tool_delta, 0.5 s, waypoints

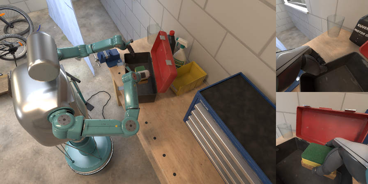R 24 966 771, -13 82 56, 97 0 24, 57, tips 15 8 124, 21 79 125, 4 80 125. L -36 1042 1039, 52 82 -22, 9 -31 -95, 0, tips 15 -40 124, 20 -53 125, 4 -56 125. Camera 2027, 0 84 55, 100 0 0

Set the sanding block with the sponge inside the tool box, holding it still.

R513497510502500497485t501520498i500487498m500492498 L500500500500500500500t502483493i500509496m501506497
